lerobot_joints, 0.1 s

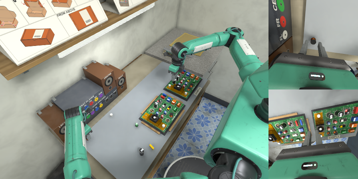R joints 97 59 -92 122 -85 91 63, 483 -261 168, 0 0 -100, 0 -100 0, 15. L joints 86 44 -94 76 -91 82 -58, 695 334 57, -1 0 -100, -100 0 1, 36. Torso joints 642. Base. Camera 199 467 867, 45 -52 -73, -78 -62 -4
{"right_j1.pos": 96.6, "right_j2.pos": 58.8, "right_j3.pos": -91.8, "right_j4.pos": 121.8, "right_j5.pos": -85.1, "right_j6.pos": 91.2, "right_j7.pos": 63.0, "right_grip.pos": 14, "left_j1.pos": 85.9, "left_j2.pos": 44.0, "left_j3.pos": -94.3, "left_j4.pos": 76.1, "left_j5.pos": -91.0, "left_j6.pos": 82.3, "left_j7.pos": -57.6, "left_grip.pos": 32, "t1.pos": 641.5, "forward.pos": 0.0, "left.pos": 0.0, "turn_left.pos": 0.0}

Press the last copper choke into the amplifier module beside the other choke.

{"right_j1.pos": 96.6, "right_j2.pos": 58.8, "right_j3.pos": -91.8, "right_j4.pos": 121.8, "right_j5.pos": -85.2, "right_j6.pos": 91.2, "right_j7.pos": 63.0, "right_grip.pos": 14, "left_j1.pos": 84.8, "left_j2.pos": 43.6, "left_j3.pos": -94.6, "left_j4.pos": 75.6, "left_j5.pos": -91.5, "left_j6.pos": 81.2, "left_j7.pos": -57.8, "left_grip.pos": 32, "t1.pos": 641.5, "forward.pos": 0.0, "left.pos": 0.0, "turn_left.pos": 0.0}
